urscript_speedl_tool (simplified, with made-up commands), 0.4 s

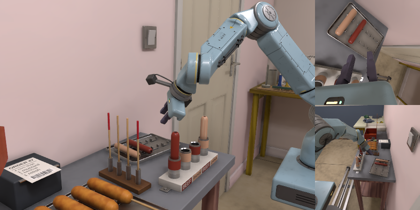R 24 238 863, -47 77 44, -2 -51 86, 31. Base. Camera 386, 0 24 97, 100 -1 0

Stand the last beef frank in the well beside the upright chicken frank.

speedl(in_tool([0.037, -0.013, 0.159, 0.04, -0.16, 1.67]), a=5)
rq_move(147)
set_base([0.000, 0.000, 0.000])
